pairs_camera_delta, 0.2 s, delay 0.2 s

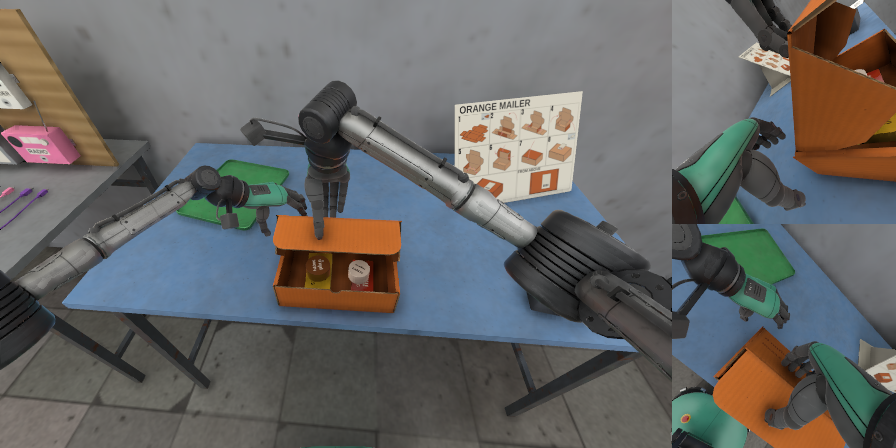R -31 -4 530, -1 92 39, -5 -39 92, 69, tips 15 5 124, 21 90 126, 4 89 125, -12 84 122, -27 86 109. L -126 -4 700, 17 58 80, -87 47 -16, 84, tips 15 3 124, 21 -96 126, 4 -96 125, -13 -96 122, -27 -97 106. Base. Head 0 43. Camera 585, 0 -70 -71

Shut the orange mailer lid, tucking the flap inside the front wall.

R: position x=+0 y=+1 z=+0 rotation rx=-0.1 ry=+0.0 rz=+0.0 grip=-1 thumb thumb_x=+0 thumb_y=+0 thumb_z=+0 index index_x=+0 index_y=+0 index_z=+0 middle middle_x=+0 middle_y=-1 middle_z=+0 ring ring_x=+0 ring_y=+0 ring_z=+0 little little_x=+0 little_y=+0 little_z=+0 | L: position x=+19 y=+4 z=+17 rotation rx=+8.4 ry=+6.1 rz=+8.1 grip=+12 thumb thumb_x=+0 thumb_y=+10 thumb_z=-1 index index_x=+0 index_y=-9 index_z=-1 middle middle_x=+0 middle_y=-10 middle_z=+0 ring ring_x=+0 ring_y=-10 ring_z=-1 little little_x=-1 little_y=-8 little_z=-4 | base forward=+0 left=+0 turn_left=+0.0
